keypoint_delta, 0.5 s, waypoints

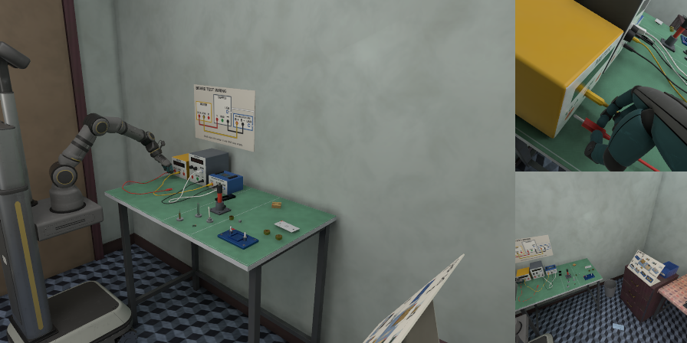R -468 624 1914, 11 94 33, 73 15 -67, 1, tips 15 29 90, 16 47 91, 6 38 52. Base. Camera 649, 1 30 95, 100 -2 0

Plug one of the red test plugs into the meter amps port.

R505502506503502496496501502t501505498i500494496m500499501 B500500500
